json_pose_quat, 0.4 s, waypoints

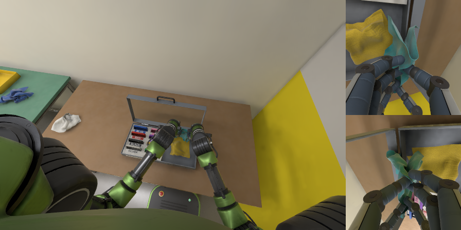R 476 -23 999, 35 22 -91, -93 -2 -37, 0, tips 0 3 143, 12 17 145, -12 9 150. L 476 50 1000, 35 -23 -91, 93 0 36, 0, tips 0 5 144, 12 -6 144, -12 -5 148. Base. Camera 100 13 1775, 52 10 -85, 19 -98 0
{"right": {"position": [0.476, -0.023, 0.999], "rotation": [0.206, -0.711, 0.670, -0.056], "gripper": 0.000, "thumb": [0.000, 0.003, 0.143], "index": [0.012, 0.017, 0.145], "middle": [-0.012, 0.009, 0.150]}, "left": {"position": [0.476, 0.050, 1.000], "rotation": [0.210, 0.707, 0.674, 0.049], "gripper": 0.000, "thumb": [0.000, 0.005, 0.144], "index": [0.012, -0.006, 0.144], "middle": [-0.012, -0.005, 0.148]}, "base": [0.000, 0.000, 0.000]}

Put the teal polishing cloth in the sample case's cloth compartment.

{"right": {"position": [0.397, -0.022, 0.920], "thumb": [0.000, 0.012, 0.139], "index": [0.012, 0.013, 0.144], "middle": [-0.012, -0.011, 0.141]}, "left": {"position": [0.397, 0.051, 0.921], "thumb": [0.000, -0.021, 0.128], "index": [0.012, 0.007, 0.137], "middle": [-0.012, 0.023, 0.133]}}
